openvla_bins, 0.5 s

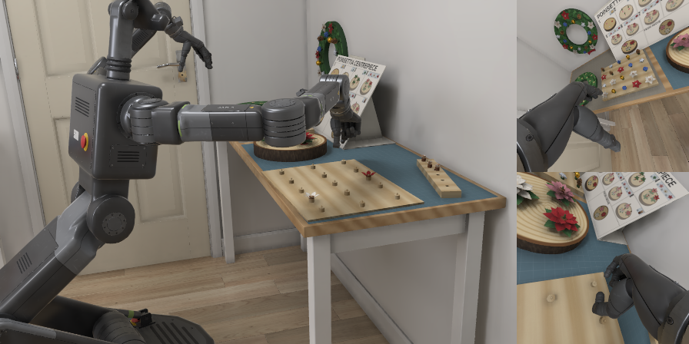R 244 -75 1631, 6 95 31, 42 -30 85, 19, tips 17 23 107, 17 71 108, 6 43 74, -10 40 66, -22 39 60. L -231 -385 2023, 5 95 30, -85 20 -48, 96, tips 15 12 123, 21 -106 124, 4 -106 125, -13 -107 122, -28 -104 102. Base. Camera 501, -5 -95 -30

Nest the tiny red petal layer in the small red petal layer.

164 164 50 128 133 130 50 128 128 128 128 128 128 128 128 128 128 128 128 128 128 128 128 128 127 128 128 128 255 128 128 128 128 128 128 128 128 128 128 128 128 128 128 128 128 128 128
